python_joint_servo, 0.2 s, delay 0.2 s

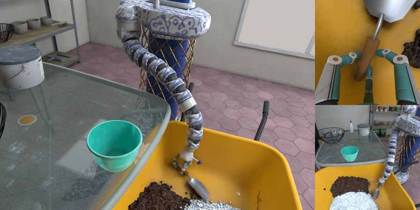R joints -59 30 -8 -9 -18 -19 119, 452 485 365, 24 -11 -96, 80 -54 27, 47, tips 0 -28 147, 30 15 148, -25 21 147. Torso joints 213. Camera 1351 781 1474, -72 -40 -57, -53 85 7
arm.servo_j([-1.032, 0.522, -0.135, -0.155, -0.320, -0.339, 2.075])
arm.gripper.move(0.047)
arm.move_thumb(0.000, -0.028, 0.147)
arm.move_index(0.030, 0.015, 0.148)
arm.move_middle(-0.025, 0.021, 0.147)
torso.move(0.213)

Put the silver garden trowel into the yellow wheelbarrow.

arm.servo_j([-1.032, 0.522, -0.135, -0.154, -0.320, -0.339, 2.076])
arm.gripper.move(0.076)
arm.move_thumb(0.000, -0.050, 0.146)
arm.move_index(0.035, 0.023, 0.148)
arm.move_middle(-0.037, 0.031, 0.148)
